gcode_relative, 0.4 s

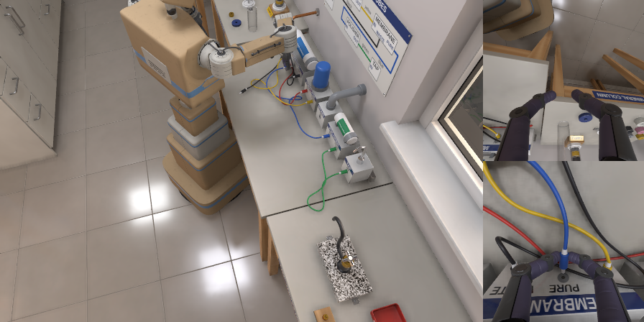R 491 -214 48, 15 1 -99, 47 88 8, 7, tips 0 -11 144, 0 13 145. L 317 244 125, 31 -4 -95, 25 97 4, 24, tips 0 21 146, 0 -19 146. Base. Camera -566 -1097 1328, 32 42 -85, 73 -69 -6

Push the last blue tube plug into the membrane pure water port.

T1 G91 G1 X12.2 Y-5.5 Z-0.1 A-0.2 B-0.4 C0.0 S0.0
T2 G91 G1 X0.0 Y0.0 Z0.0 A0.0 B0.0 C0.0 S24.0
